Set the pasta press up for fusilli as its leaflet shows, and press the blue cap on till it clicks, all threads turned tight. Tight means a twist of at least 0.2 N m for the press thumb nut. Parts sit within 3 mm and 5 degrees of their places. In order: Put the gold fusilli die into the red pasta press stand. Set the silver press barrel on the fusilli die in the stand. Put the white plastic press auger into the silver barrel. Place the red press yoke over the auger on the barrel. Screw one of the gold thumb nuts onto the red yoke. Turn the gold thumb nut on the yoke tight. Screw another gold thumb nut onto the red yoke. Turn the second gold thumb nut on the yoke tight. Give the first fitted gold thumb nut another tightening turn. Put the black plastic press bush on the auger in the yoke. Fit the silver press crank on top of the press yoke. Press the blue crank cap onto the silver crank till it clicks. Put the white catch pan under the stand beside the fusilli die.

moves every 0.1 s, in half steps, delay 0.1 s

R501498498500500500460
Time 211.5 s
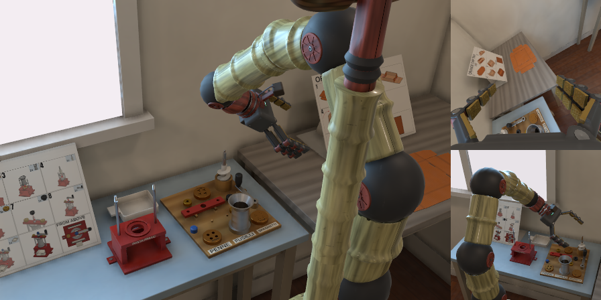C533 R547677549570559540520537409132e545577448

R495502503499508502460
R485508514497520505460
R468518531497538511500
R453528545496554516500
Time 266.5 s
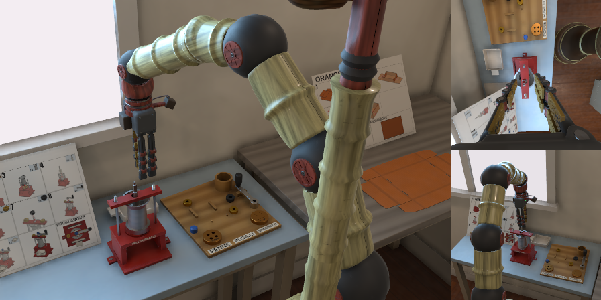C533 R454700543500600500552500414042e519588471

R597492548
R598520552498496500500
R592540555500486500500
R582558556500468498500
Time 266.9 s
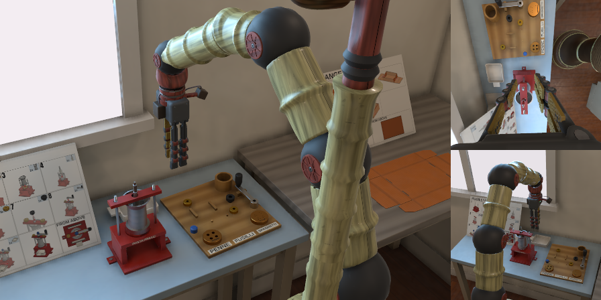C533 R474703554499600499555500417042e527588476

R574570556500450498500
R565580554502434500500
R561584553502426501500
R559586547502434500500
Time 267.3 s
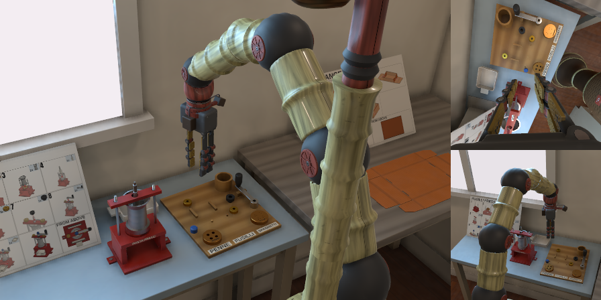C533 R488720567500600499586500448042e530596487

R559588547502450500500
R561590545502472500500
R564590540502488500500
R562590534
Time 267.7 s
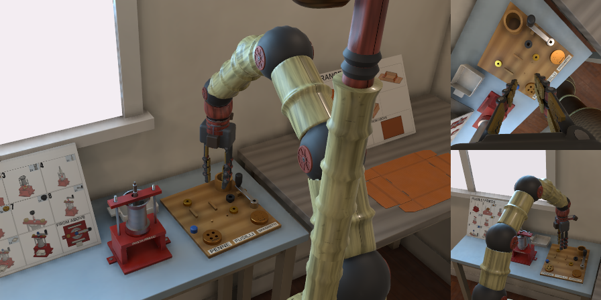C533 R501740577500600498595499470042e532607499

R559588529
R546584519
R532572513
R517550504
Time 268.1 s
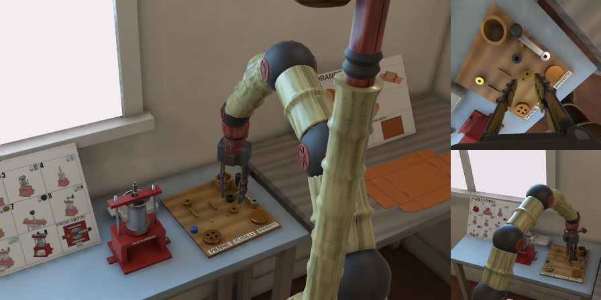C533 R512758582500600499595499470042e536618508

R506528500
R501510498
R499502496
hold
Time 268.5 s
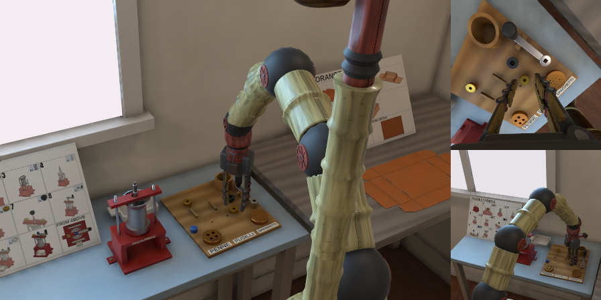C533 R513762582500600499595500470042e536620509

hold
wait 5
R499496494
hold
hold
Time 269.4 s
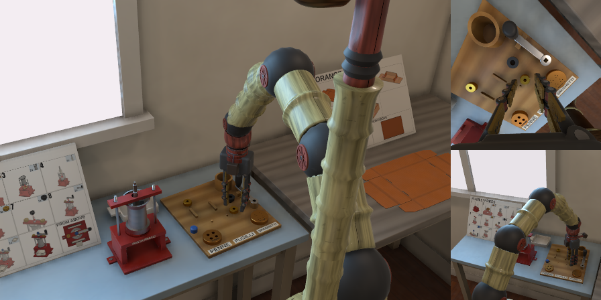C533 R512762582500600499595499470042e535620509

hold
R498502499
R496508499
R495518497500498502500
R497522497
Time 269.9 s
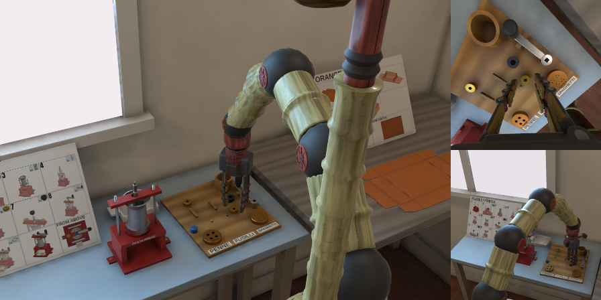C533 R512764582500600499596500470042e535622510

R499518496
R500510498
hold
hold
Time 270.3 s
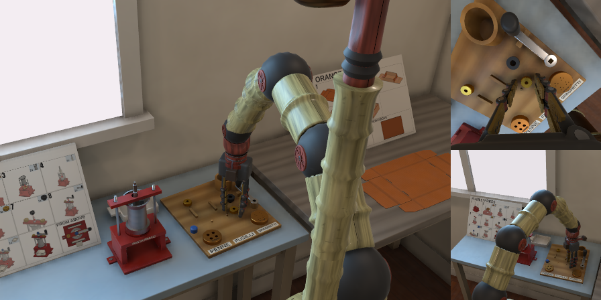C533 R511768582500600499596500471042e535624511

R501494498502500500460
R501496498502500500460
R500496498500500500460
hold
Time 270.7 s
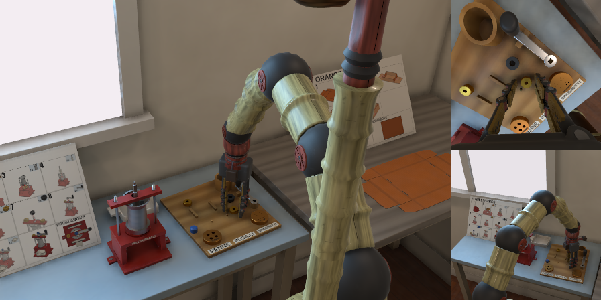C533 R512768582500600500596500471039e535624511

R500496498500500500463
hold
hold
hold
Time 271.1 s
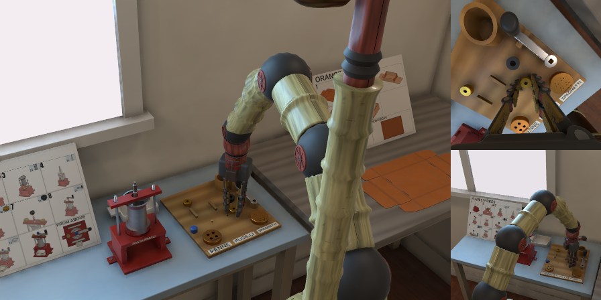C533 R511768582500600500596500471025e535624511

hold
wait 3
R499488496
R499478496
R494456493
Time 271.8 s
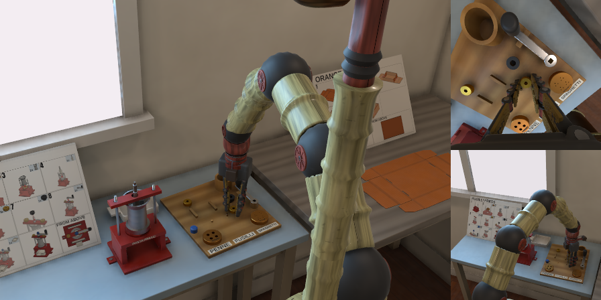C533 R511766582500600500596500471025e535623510

R488436486500498500500
R474416478500492500500
R459408469500486500500
R449408459500480498500
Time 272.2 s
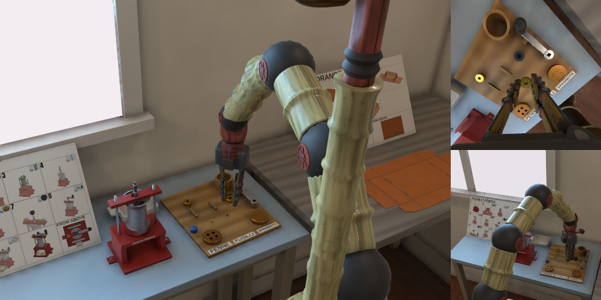C533 R507753579499600501597501475025e534615505

R441412453498476499500
R438416452498474500500
R436416452498472500500
R436412452498472500500
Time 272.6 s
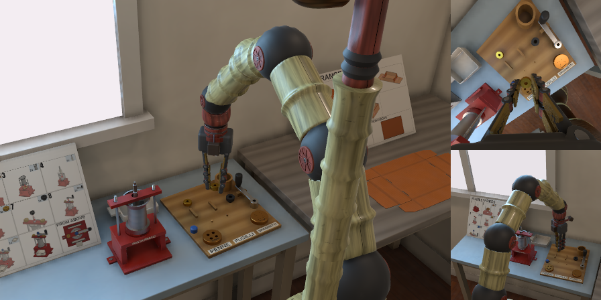C533 R493733569500600501600500495025e530601491

R436412452498474500500
R436414452498474500500
R436418452498472500500
R429430448498472500500
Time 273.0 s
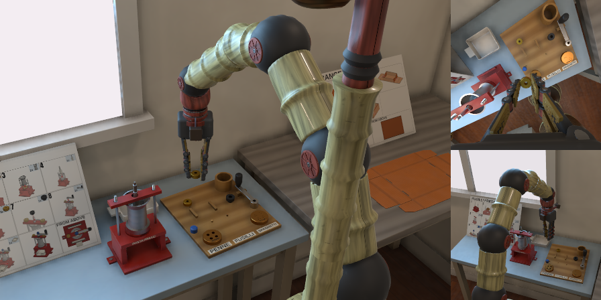C533 R480715559500600501599500514025e527592481

R424446443498474500500
R419470442498476500500
R422490445498478500500
R439510455498484500500
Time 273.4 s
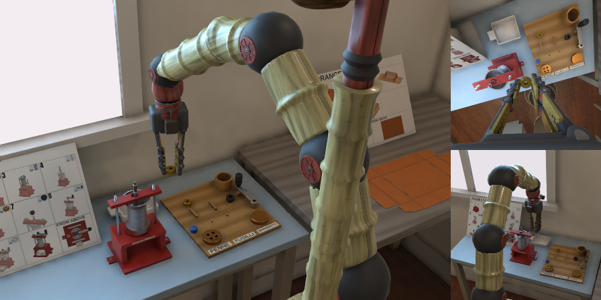C533 R463709547501600500595499532025e521590474

R459518467500490502500
R479518483
R494512493
R501506498
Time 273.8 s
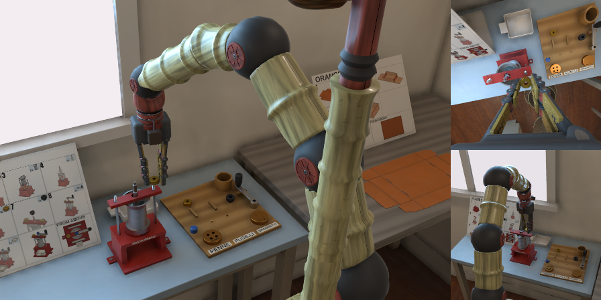C533 R457712542500600500593500536025e518591473

hold
R502498500
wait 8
R506496500
hold
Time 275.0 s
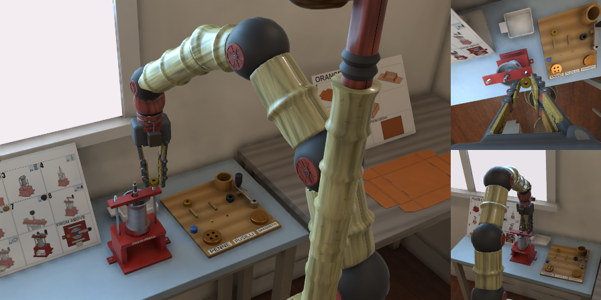C533 R457713542500600500593500536025e518592473

hold
hold
R502498501
R501498506
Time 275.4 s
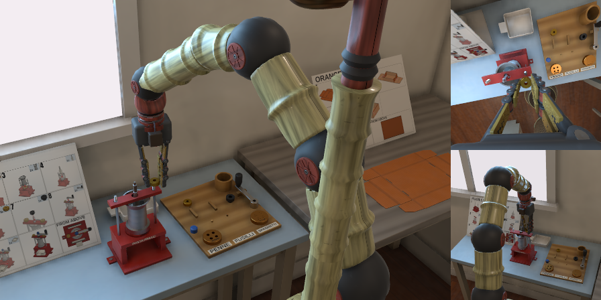C533 R457713543500600500593500536025e518592473

R500498510500502500500
R499498513
R501500512
R502502508
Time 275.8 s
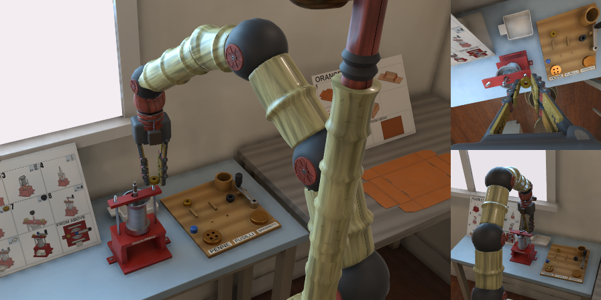C533 R457714545500600500594500535025e517593475

R501504506
R501504504
hold
R502502501
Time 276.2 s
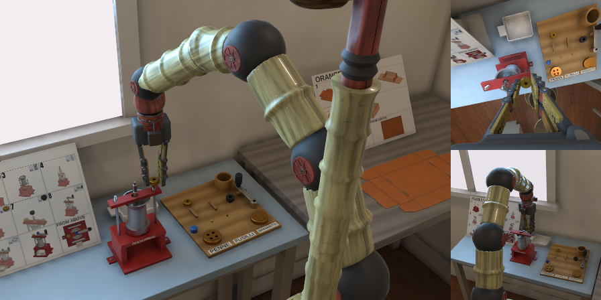C533 R456715546500600500594500535025e516594476

R504506499
R504510499
R504512499
R504516499
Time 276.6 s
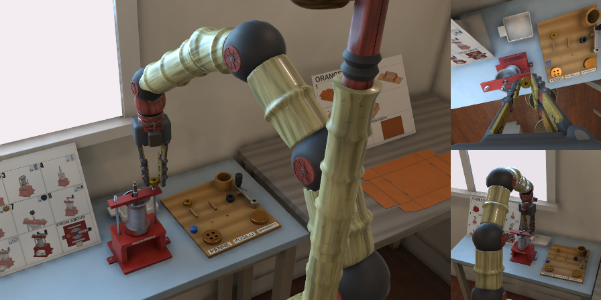C533 R456716546499600501594500535025e516595476

R503520497
R502498500500500500500
R502494500
hold
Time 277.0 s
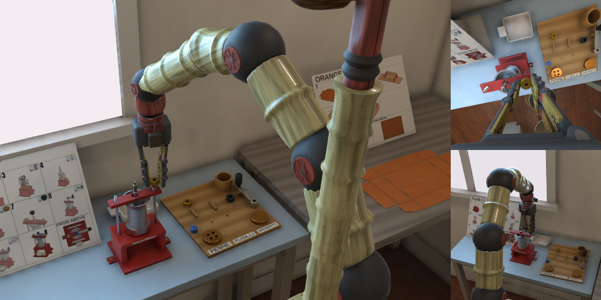C533 R456716547500600501594500535025e516595476

R503496497
hold
hold
hold
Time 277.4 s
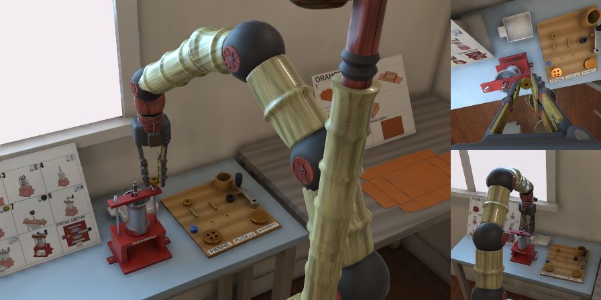C533 R456716546500600501594500535025e516595476

R502494500498498499500
R502492500
hold
R506496499
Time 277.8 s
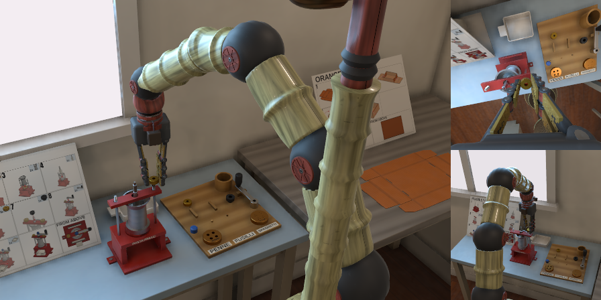C533 R456716547500600499593500536025e516595477

R505500497
R503504497
R502508500
R502508500
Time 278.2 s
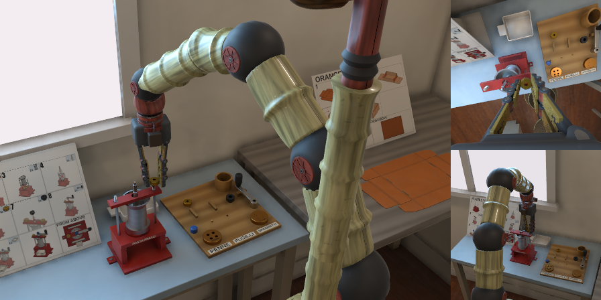C533 R456717546500600499593500536025e516595477

R502510500
R503514497
R503516497
R500498500500500500500
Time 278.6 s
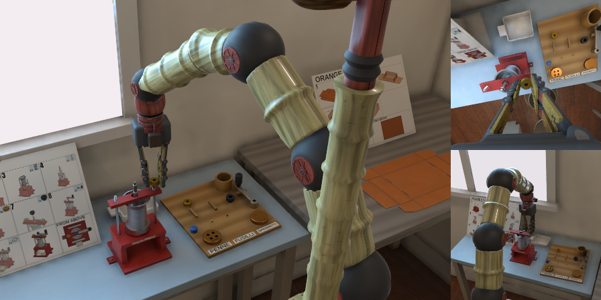C533 R456717546500600500593500536025e516595477

hold
hold
R504498499500500500500
hold
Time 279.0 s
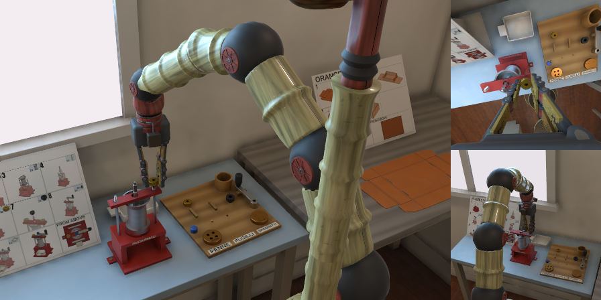C533 R456717546500600499593500536025e516595477

hold
R504496499
R504494499
R504492499
R505492497500502500500
R508494492
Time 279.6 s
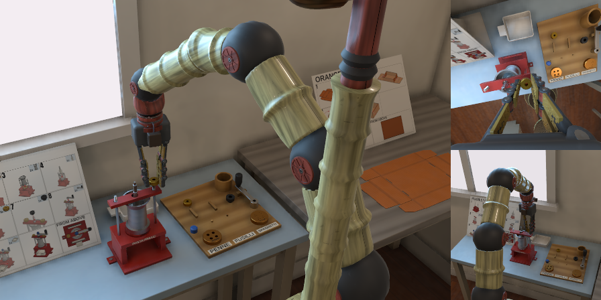C533 R456716546500600500594500535025e516595477

R506500492
R503504497
R502506501
R500508502
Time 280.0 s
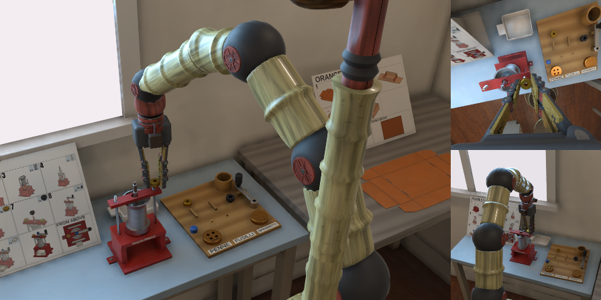C533 R457717545500600500594500535025e516595476

R501510504
R501514504
R503516503
R502498501
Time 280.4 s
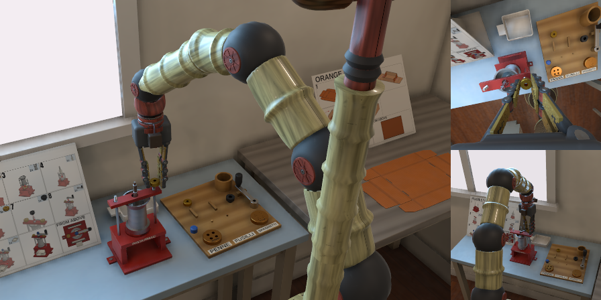C533 R457717546500600500594500535025e516595477

R500496502
hold
hold
hold
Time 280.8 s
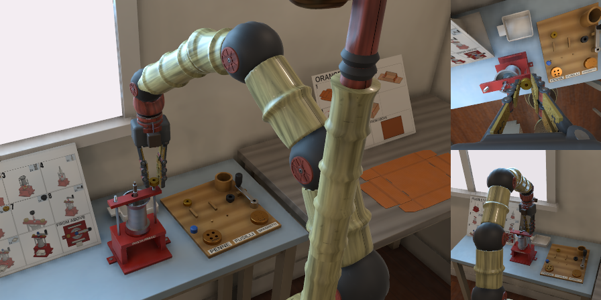C533 R456717546500600499594500535025e516595477

hold
R502498501
R502500501
R502504501
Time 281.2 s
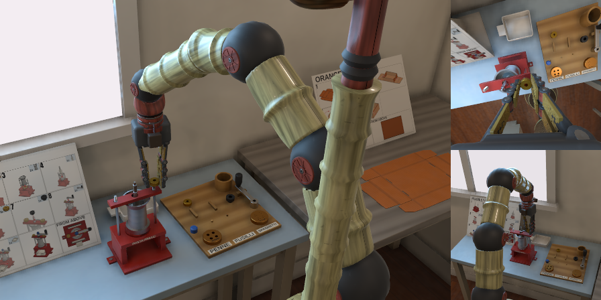C533 R456717546500600499594500535025e516595477

hold
R502506500
hold
hold
R504504499
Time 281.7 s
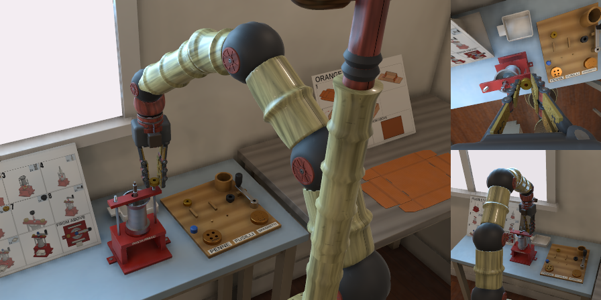C533 R456717546500600499594500535025e515595477

R502504500
hold
R500504500
R502504501
hold
R506502500
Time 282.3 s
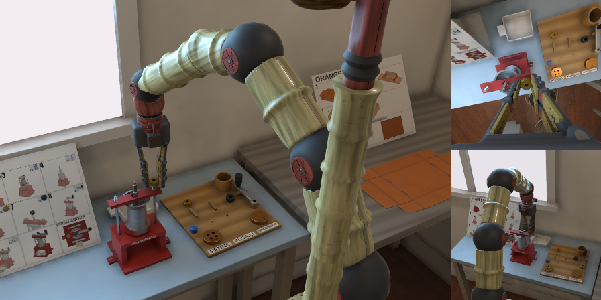C533 R456718546500600499594500535025e515596477

R506498499
R506498499
R506502499
R504508499
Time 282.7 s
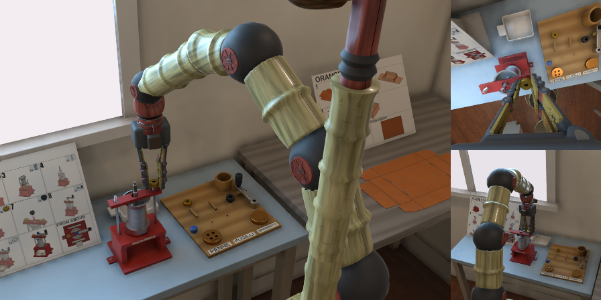C533 R456718546500600500594500535025e515596477

R504510499500500500500
R504508499
R504506499500500502500
R504508499
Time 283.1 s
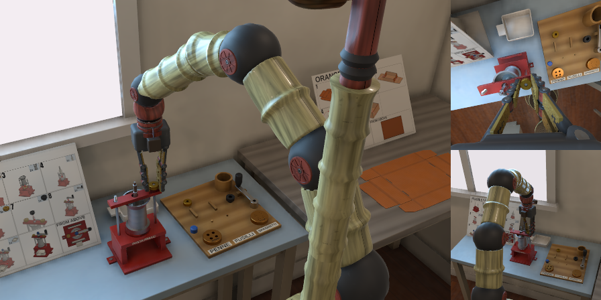C533 R456720546500600500594500535025e515596478

R504510499
R504512499498500500500
hold
hold
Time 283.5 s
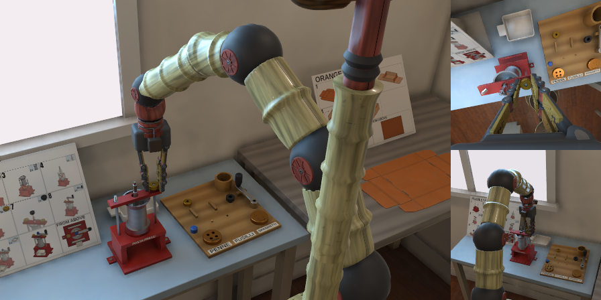C533 R456720546499600500594501535025e515597478

R503512497
R503512497500500498500
hold
R502496500500500500500
hold
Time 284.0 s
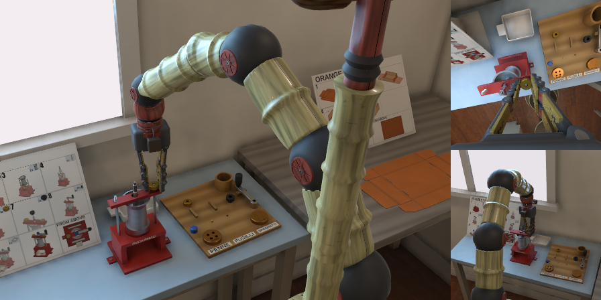C533 R456720546500600500594500535024e514597478

hold
R502496500500500502500
hold
R502496500500508502500
R502496500500548502500
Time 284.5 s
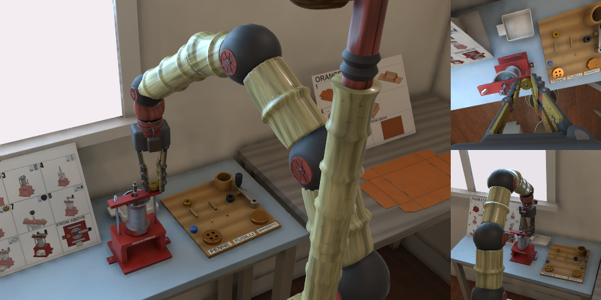C533 R456720546500600499594500535024e515597478

R502498500500592502500
R502498500502614500500
R500498500502618500500
R500498500502618500500
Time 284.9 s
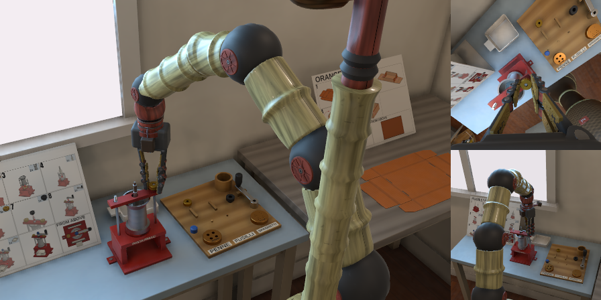C533 R456720546500600500595500470025e515596478

R500498500500618500500
R500498500502618500500
R500498500502618500500
R500498502502618500500
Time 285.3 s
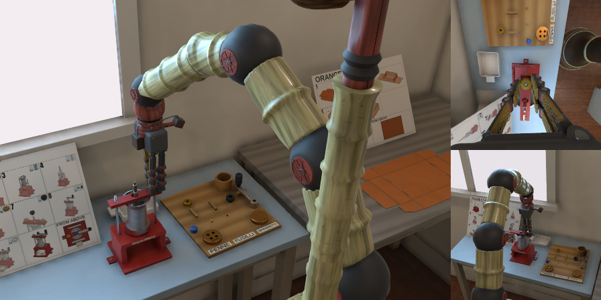C533 R456720546500600500549500413025e515597478

R499498502502618501500
R499498502502618501500
R499498502502618500500
R500498502502620500500
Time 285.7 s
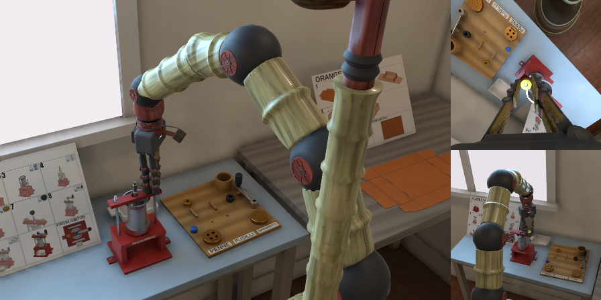C533 R456720546501600500455500411024e514597478

R500498502504620499500
R501498504504618499500
R501498504504618499500
R501498504502618500500
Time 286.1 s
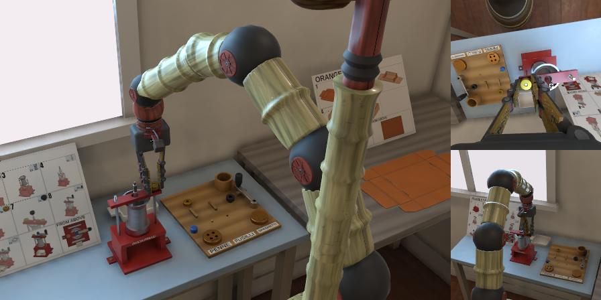C533 R456720546501600500406501467025e514597478

R501498504502618500500
R501498504502618500500
R502498501504618499500
R502498501501618498500
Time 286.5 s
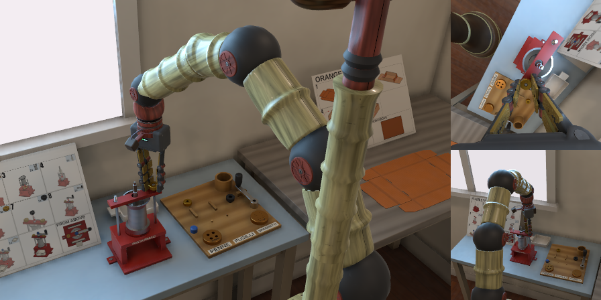C533 R456720546500600499420501559025e515597478

R502498501501618498500
R502498501502620500500
R502498501502620500500
R502498501502618500500
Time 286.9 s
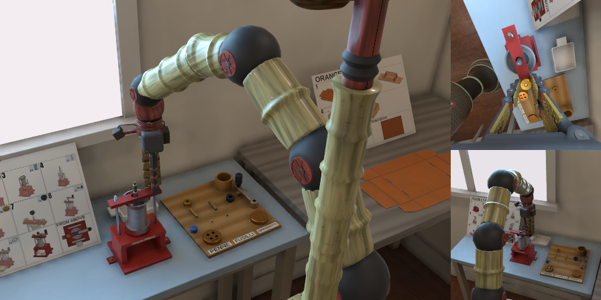C533 R456721546500600499494501600025e515597478

R502498501502610500500
R502498501502570500500
R502496501502526500500
hold
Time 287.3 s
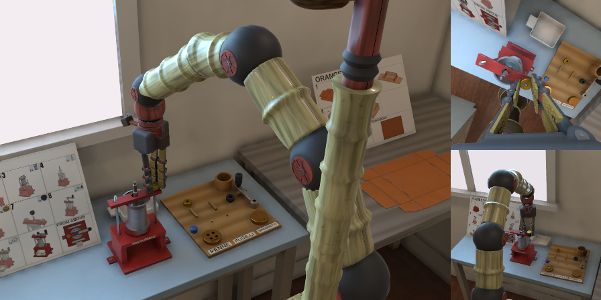C533 R456721546499600499554501584025e515597478

hold
R504496499500500500500
hold
hold
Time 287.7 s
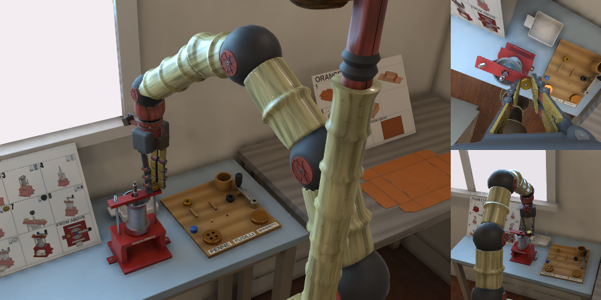C533 R456721546500600499555501584025e515597478

hold
R504496499500500500510
hold
hold
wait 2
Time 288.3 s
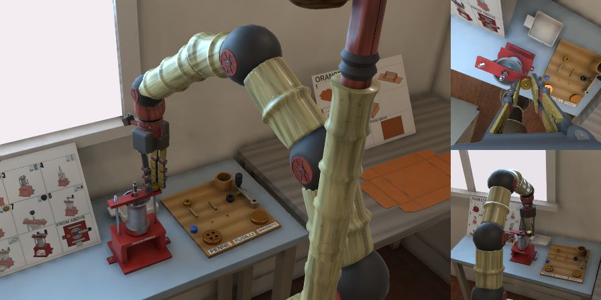C533 R456720546500600499555501584030e515597478

R502498500
R502498500500496500500
R502498500500460500500
R502496500500414500500
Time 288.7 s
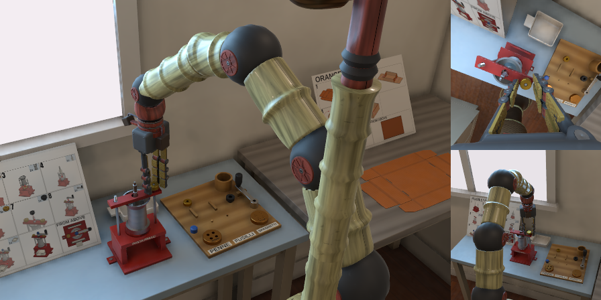C533 R456721546500600499551501586035e515597478

R502496500500388500500
R502496500499382502500
R504496499499380502500
R504496499500380500500
